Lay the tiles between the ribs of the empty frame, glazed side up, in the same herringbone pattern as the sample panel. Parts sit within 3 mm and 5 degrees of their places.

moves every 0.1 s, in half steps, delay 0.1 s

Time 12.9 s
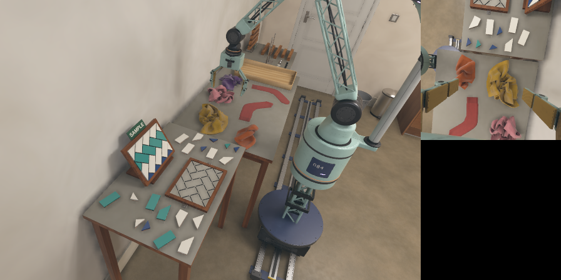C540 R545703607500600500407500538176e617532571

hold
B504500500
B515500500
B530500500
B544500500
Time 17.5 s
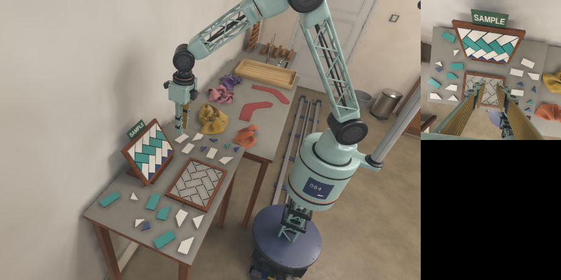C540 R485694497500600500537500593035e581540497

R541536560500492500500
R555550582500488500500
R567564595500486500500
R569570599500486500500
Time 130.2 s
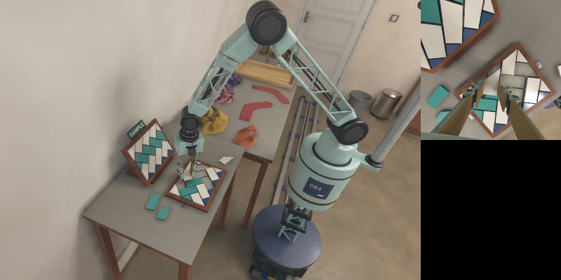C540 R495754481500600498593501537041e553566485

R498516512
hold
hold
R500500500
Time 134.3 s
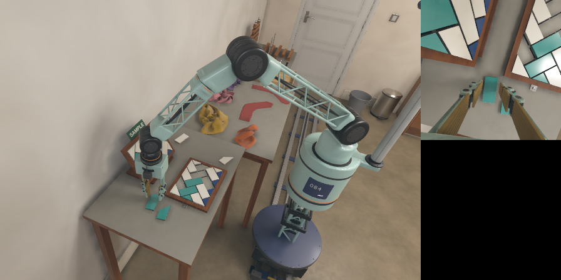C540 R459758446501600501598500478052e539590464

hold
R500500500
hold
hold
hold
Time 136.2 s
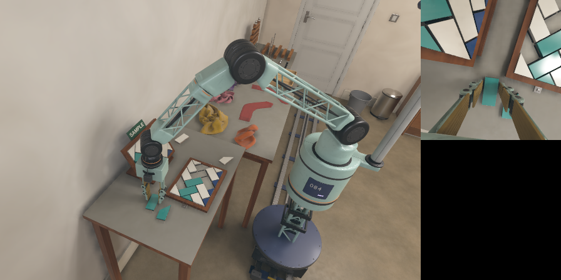C540 R458763446500600500597500478047e538593464

hold
R500498500500500500492
hold
hold
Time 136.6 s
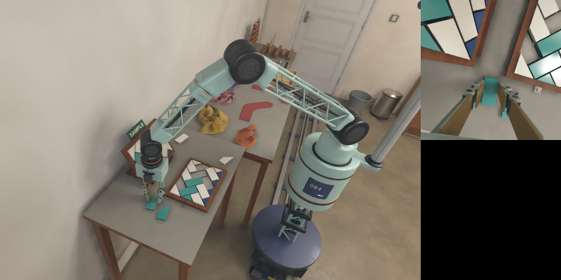C540 R458763446500600500597500478041e538593464

R500500500
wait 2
R500482500
R504464502
R514452510500506500500
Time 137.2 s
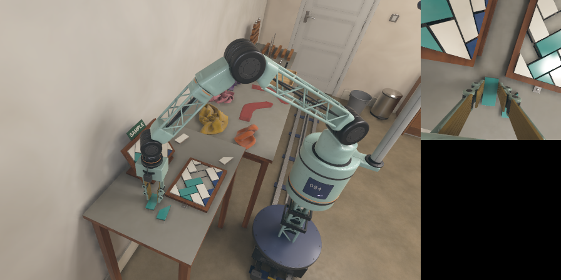C540 R458761446500600500597500478041e538593464

R528454524500514500500
R556458548500528500500
R585462569500540498500
R603474581500548498500
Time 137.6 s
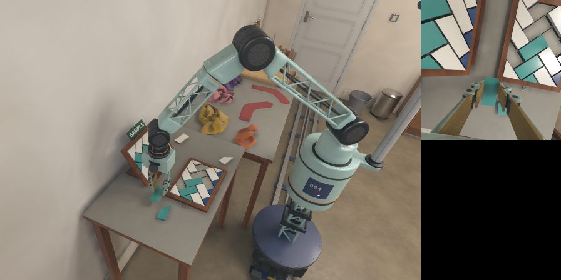C540 R467753453498600500593501464041e544582468

R607482583500550496500
R607492583500552494500
R605498583502552494500
R605506583502550494500
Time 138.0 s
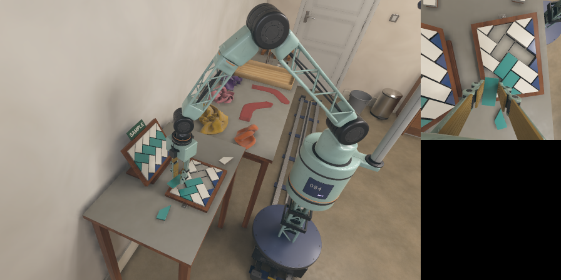C540 R488749470497600499574501433041e554567478

R603512581502548494500
R595520575502546494500
R581526565502540494500
R554530544502526494500
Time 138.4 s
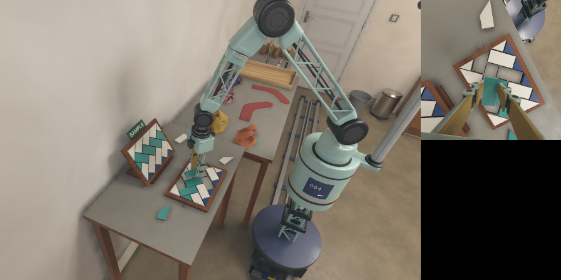C540 R509752486498600499548500412041e559560489

R530528522502514496500
R512518508
hold
hold
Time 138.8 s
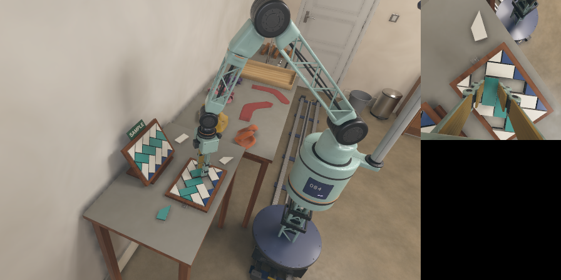C540 R515757491500600500539500408041e557562492

hold
R500512500
R500522500
R498522500
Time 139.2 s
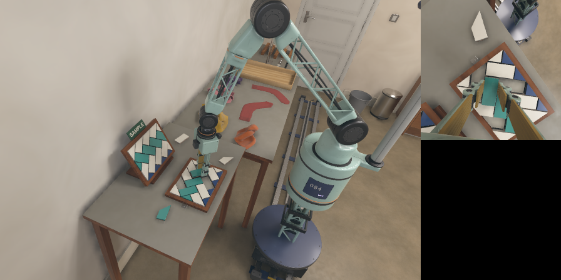C540 R514758491500600500539500408041e556562492

R500514500
hold
hold
hold
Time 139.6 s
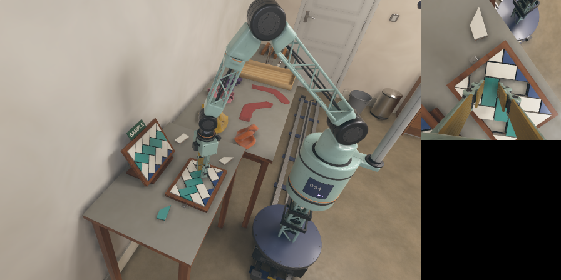C540 R514760491500600500539500408041e554565492

hold
R500500500500500500510
R500500500500500500507
hold
hold
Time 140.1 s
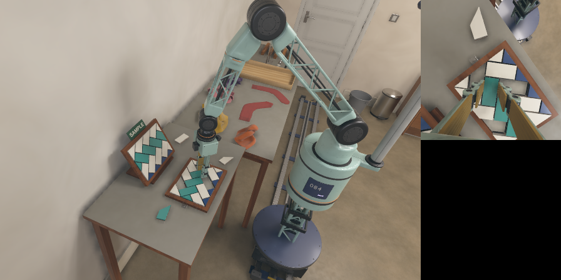C540 R514761491500600500539500408042e554565492

hold
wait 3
R500484500
R500470502500500500504
R494464516500498500500
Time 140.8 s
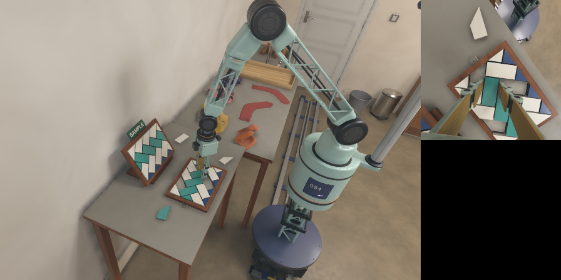C540 R514760491500600500539500408048e555564492

R482470536500492500500
R467476568500486500500
R457478594500480500500
R449486610500478498500
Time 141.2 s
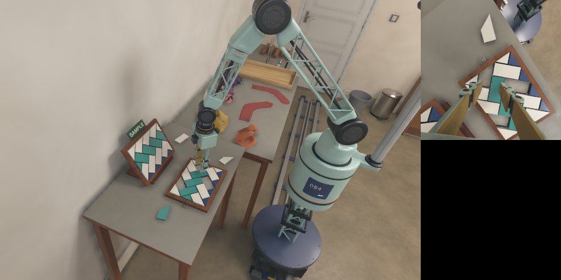C540 R511753498499600500544500410052e558560497

R447492614500476500500
R449496612502476500500
R449498614502476502500
R447502612504478502500
